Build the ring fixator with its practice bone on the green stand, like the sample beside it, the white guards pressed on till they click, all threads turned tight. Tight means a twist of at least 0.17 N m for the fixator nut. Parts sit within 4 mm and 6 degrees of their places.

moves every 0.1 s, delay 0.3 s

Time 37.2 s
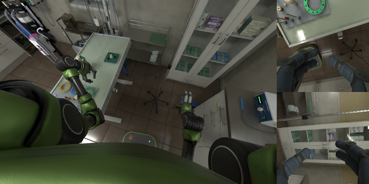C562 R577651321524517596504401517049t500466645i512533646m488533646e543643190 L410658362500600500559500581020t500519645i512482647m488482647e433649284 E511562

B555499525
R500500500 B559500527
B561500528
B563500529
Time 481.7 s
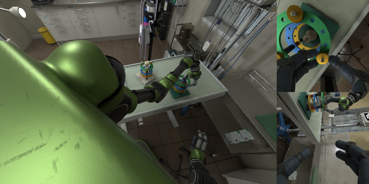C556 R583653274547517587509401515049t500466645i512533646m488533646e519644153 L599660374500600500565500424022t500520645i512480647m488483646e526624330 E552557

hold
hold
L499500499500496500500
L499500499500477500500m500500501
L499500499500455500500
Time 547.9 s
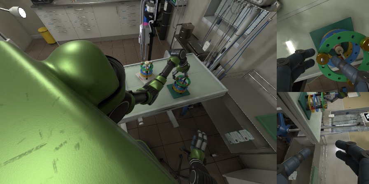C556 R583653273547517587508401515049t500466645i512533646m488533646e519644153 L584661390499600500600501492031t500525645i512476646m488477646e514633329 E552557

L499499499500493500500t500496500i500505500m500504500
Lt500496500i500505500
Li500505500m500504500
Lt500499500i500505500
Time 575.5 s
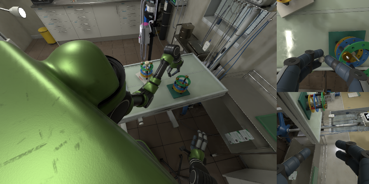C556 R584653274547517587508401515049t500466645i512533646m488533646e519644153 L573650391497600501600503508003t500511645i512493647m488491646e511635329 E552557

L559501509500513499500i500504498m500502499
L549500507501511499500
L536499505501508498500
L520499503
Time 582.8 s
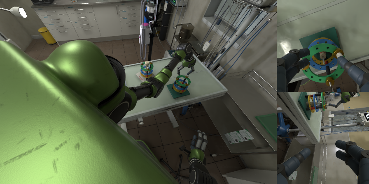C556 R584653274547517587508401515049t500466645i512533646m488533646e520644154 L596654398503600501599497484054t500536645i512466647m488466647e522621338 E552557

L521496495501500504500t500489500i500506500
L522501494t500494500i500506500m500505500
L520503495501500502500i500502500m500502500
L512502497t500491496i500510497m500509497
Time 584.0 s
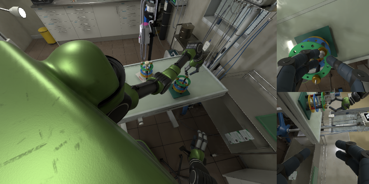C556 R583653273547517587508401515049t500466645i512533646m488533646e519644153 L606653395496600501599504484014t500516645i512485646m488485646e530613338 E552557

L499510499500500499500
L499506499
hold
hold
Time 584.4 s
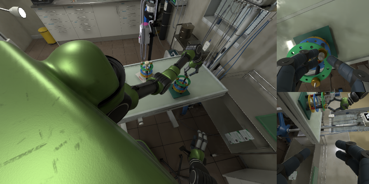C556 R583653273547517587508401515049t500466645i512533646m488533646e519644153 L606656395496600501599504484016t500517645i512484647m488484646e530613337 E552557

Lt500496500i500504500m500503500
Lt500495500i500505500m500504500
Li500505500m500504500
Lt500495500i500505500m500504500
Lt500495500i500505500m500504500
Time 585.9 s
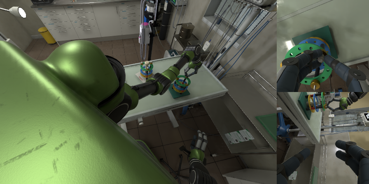C556 R583653273547517587509401515049t500466645i512533646m488533646e519644153 L606657395497600501599503484003t500510645i512491647m488490647e530614337 E552557

L499499499t500497499
L499500499t500499500i500501500m500501500
Lt500501500i500499500m500499500
L499500499t500502500i500498500m500498500
Lt500503500i500496500m500496500
L499497499t500504500i500495500m500495500
L499482499t500507500i500492500m500495500
L498466500t500503500i500497500m500498500
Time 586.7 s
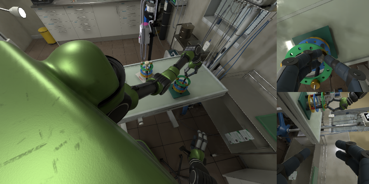C556 R583653273547517587508401515049t500466645i512533646m488533646e519644153 L606657395497600501599503484006t500512646i512490647m488489647e530614337 E552557

L493451501500499500500t500502500i500498500m500499500
L483448502500497500500
L465460506499494500500
L447476510499490500500
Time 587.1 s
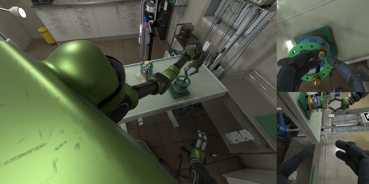C556 R583653273547517587508401515049t500466645i512533646m488533646e519644153 L606652395497600501599503484016t500517646i512484647m488484647e530613338 E552557

L435490513499488500500
L431496514500488501500
L431499514500488501500
L431501514500488501500
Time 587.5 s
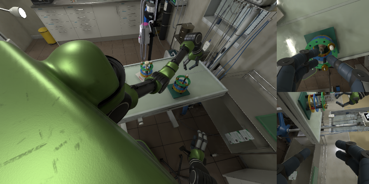C556 R583653273547517587509401515049t500466645i512533646m488533646e519644153 L593637398497600500600503492016t500517646i512484647m488484647e523617340 E552557

L432502513500488501500
L432503513500488501500
L432504513500488500500
L432505514500488500500
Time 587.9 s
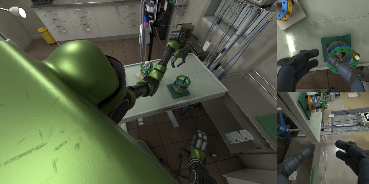C556 R583653273547517587508401515049t500466645i512533646m488533646e519644153 L569637404497600500600503507016t500517646i512484647m488484647e511626340 E552557

L432506513499488500500
L433506513499488501500
L433506513500488501500
L433508513500488501500
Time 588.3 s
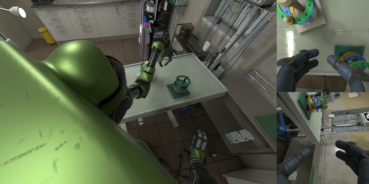C556 R584653273547517587508401515049t500466645i512533646m488533646e519644153 L545639409498600500598503522016t500517646i512484647m488484647e499632340 E552557

L432508513500488500500
L433509513500488500500
L433509513500488501500
L433510513500488501500
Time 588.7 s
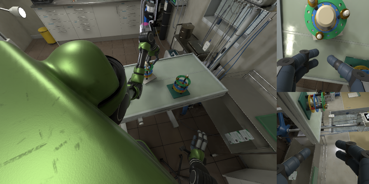C556 R584653274547517587508401515049t500466645i512533646m488533646e519644153 L522642414497600498593503536016t500517646i512484647m488484647e488635340 E552557

L433512513500488501500
L433513513501488500500
L434513512501488500500
L434514512500488500500
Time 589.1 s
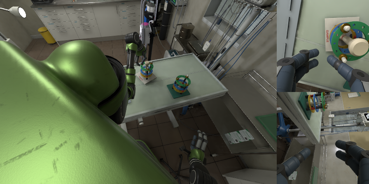C556 R584653274547517587508401515049t500466645i512533646m488533646e520644153 L498645420497600498587503549016t500517646i512484647m488484647e477636340 E552557

L434515512500488501500
L435516513500488501500
L435517513501488501500
L435518512501488501500
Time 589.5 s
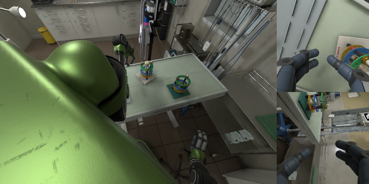C556 R584653274547517587508401515049t500466645i512533646m488533646e520644153 L475651425498600497579503561016t500517646i512484647m488484647e468636340 E552557

L435520512501488501500
L436523511500488500500
L438525512500488500500
L439528512500488500500
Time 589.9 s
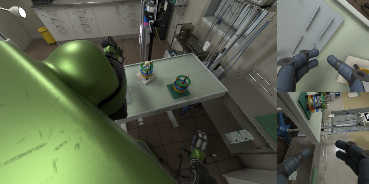C556 R584653274547517587508401515049t500466645i512533646m488533646e520644153 L452657430498600497569504572016t500517646i512484647m488484647e459633341 E552557

L442532511501488501500
L445536510501488501500
L452542509501488501500
L459545508501488501500
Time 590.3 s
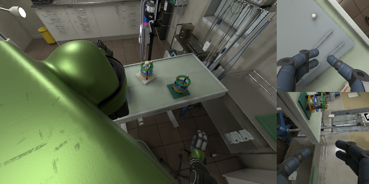C556 R584653274547517587508401515049t500466645i512533646m488533646e520644153 L433666434499600496559504581016t500517646i512484647m488484647e452630343 E552557

L473542505501490501500
L485534502501493501500
L495521500
hold
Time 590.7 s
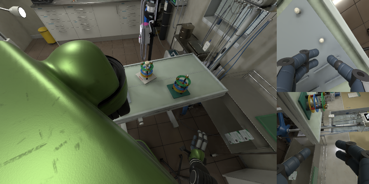C556 R584653273547517587508401515049t500466645i512533646m488533646e520644153 L413682438499600496545504589016t500517646i512484647m488484647e443622347 E552557

hold
L501499499
hold
L501500499
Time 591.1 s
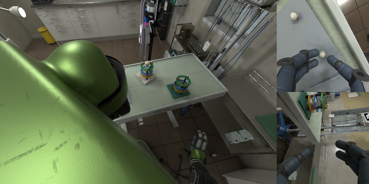C556 R584653273547517587508401515049t500466645i512533646m488533646e520644153 L411690439499600497541504591016t500517646i512484647m488484647e442621348 E552557

L502504499500499500500
L504509499
L504514499
L503515499
L501511499
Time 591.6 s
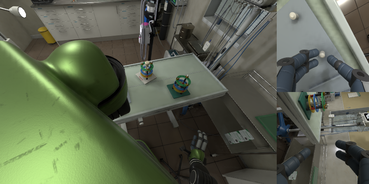C556 R584653273547517587508401515049t500466645i512533646m488533646e520644153 L411690439499600497541504591016t500517646i512484647m488484647e442621348 E552557

hold
L500500499501500500500t500501500
Lt500495500i500505500m500505500
Lt500494500m500506500
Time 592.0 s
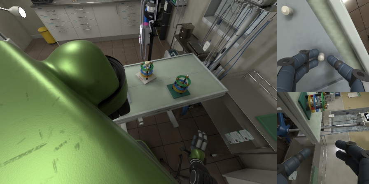C556 R584653273547517587508401515049t500466645i512533646m488533646e520644153 L412695439499600497540504592016t500516646i512484647m488484647e442620349 E552557

Li500506500
Lt500494500i500506500m500506500
L500500498t500494500i500506500m500506500
Lt500498499i500502499m500502499
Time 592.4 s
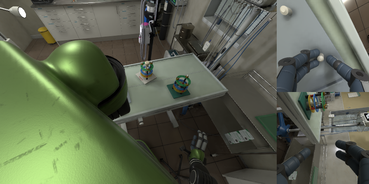C556 R584653274547517587508401515049t500466645i512533646m488533646e520644153 L412695439499600497540503592008t500512646i512487647m488488647e442620348 E552557

Lt500496498i500503498m500503498
Lt500496497i500503498m500503498
L500499499t500494498i500504499m500505499
L500494499m500505498
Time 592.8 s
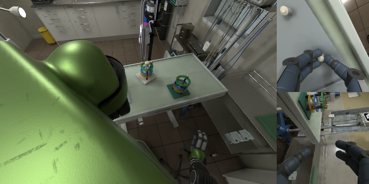C556 R584653274547517587508401515049t500466645i512533646m488533646e520644153 L412695439499600497540503592003t500510646i512490647m488491648e442620349 E552557

L500487499i500504499
L500480499
L501478498
L501484498
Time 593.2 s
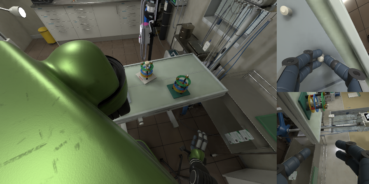C556 R584653273547517587508401515049t500466645i512533646m488533646e520644153 L412695439499600497540503592002t500509646i512490647m488491647e443621348 E552557

hold
L500497499
hold
hold
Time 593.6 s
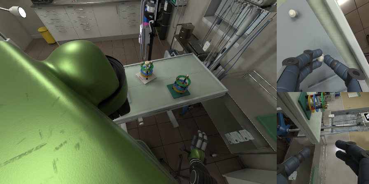C556 R584653273547517587508401515049t500466645i512533646m488533646e520644153 L412689439499600497540503592002t500509646i512490647m488491647e443622347 E552557

hold
hold
hold
L501498498
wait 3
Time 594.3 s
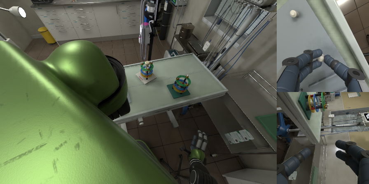C556 R584653273547517587508401515049t500466645i512533646m488533646e520644153 L412688439499600497540503592002t500509646i512490647m488491647e443622347 E552557

L508486497500503500500
L517473493500506500500
L533464488500510500500
L546464483500512500500
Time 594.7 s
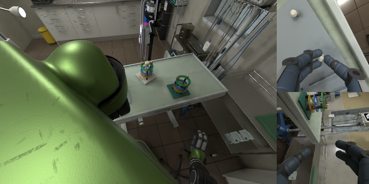C556 R584653273547517587508401515049t500466645i512533646m488533646e520644153 L413687439499600497541503591002t500509646i512490647m488491647e444623346 E552557

L556468480500513500500
L560472478500514500500
L562476477499514500500
L563478477499514500500
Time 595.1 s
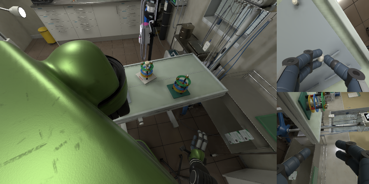C556 R584653273547517587508401515049t500466645i512533646m488533646e520644153 L424677435498600498551503586002t500509646i512490647m488491647e448629342 E552557

L564480478500513500500
L564482478500513500500
L564484477500513499500
L564484477499514499500
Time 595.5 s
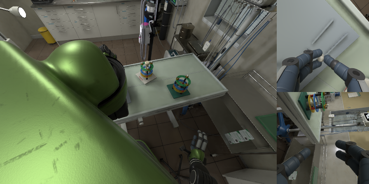C556 R584653273547517587508401515049t500466645i512533646m488533646e520644153 L448667426497600499566503575002t500509646i512490647m488491647e460639335 E552557

L564485477500514499500
L565486477500514500500
L565487476500513500500
L565487476500513500500
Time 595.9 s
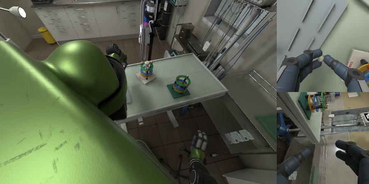C556 R584653274547517587508401515049t500466645i512533646m488533646e520644153 L471662419497600499577503563002t500509646i512490647m488491647e468643330 E552557

L564487477500513499500
L565489477500514499500
L565489477500514500500
L565489476500513500500
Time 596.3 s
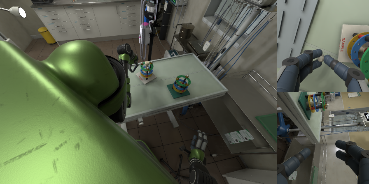C556 R584653274547517587508401515049t500466645i512533646m488533646e520644153 L494658411496600500587503550002t500509646i512490647m488491647e477645327 E552557

L564490476500513500500
L565490477500513499500
L565491477500514499500
L565491477500514499500
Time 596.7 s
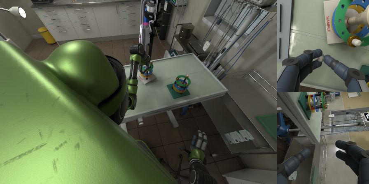C556 R584653274547517587508401515049t500466645i512533646m488533646e520644153 L517654403496600501594503535002t500509646i512490647m488491647e485645325 E552557

L565492477500514499500
L565492477500513499500
L565493477500513499500
L564494476501513500500
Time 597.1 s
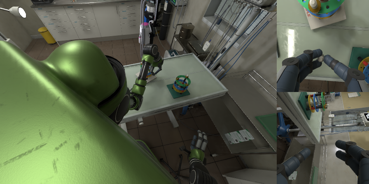C556 R584653274547517587508401515049t500466645i512533646m488533646e520644153 L540652395496600502598503519002t500509646i512490647m488491647e494643325 E552557

L564495476501513500500
L565495476501513499500
L565496477500514499500
L565497477500514499500
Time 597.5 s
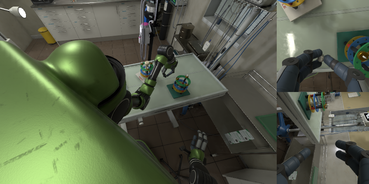C556 R584653274547517587508401515049t500466645i512533646m488533646e519644153 L563650387496600503600503503002t500509646i512490647m488491647e505640325 E552557

L563499477500513499500
L560501478500512499500
L548505482500510499500
L535507487501508499500
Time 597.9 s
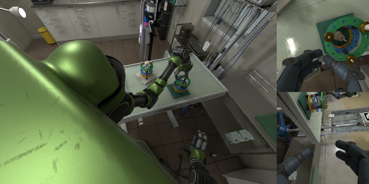C556 R584653274547517587508401515049t500466645i512533646m488533646e519644153 L586649379497600503599503486002t500509646i512490647m488491647e516634325 E552557

L519506493
hold
hold
hold
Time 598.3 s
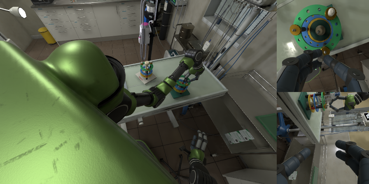C556 R583653274547517587509401515049t500466645i512533646m488533646e519644153 L600651373498600504597503476002t500509646i512490647m488491647e523630324 E552557

hold
hold
hold
L498500500
hold
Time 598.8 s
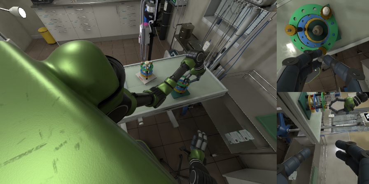C556 R583653274547517587509401515049t500466645i512533646m488533646e519644153 L600651373499600504597502476002t500509646i512490647m488491647e524630324 E552557

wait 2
L498505499
L498510499
L498513499
L499512500
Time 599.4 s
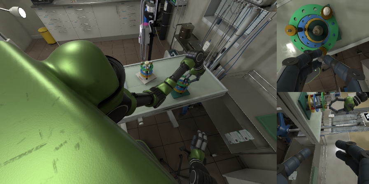C556 R583653274547517587508401515049t500466645i512533646m488533646e519644153 L600652374499600504597502476002t500509646i512490647m488491647e523630324 E552557

L499508500
hold
hold
hold
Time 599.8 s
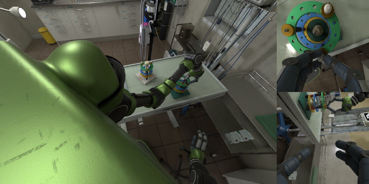C556 R583653274547517587508401515049t500466645i512533646m488533646e519644153 L600656374499600504597502476002t500509646i512490647m488491647e522631323 E552557

Lt500498499i500501499m500501500
Lt500510500i500490500m500490500
Lt500523500i500478500m500478500
Lt500526500i500475500m500475500
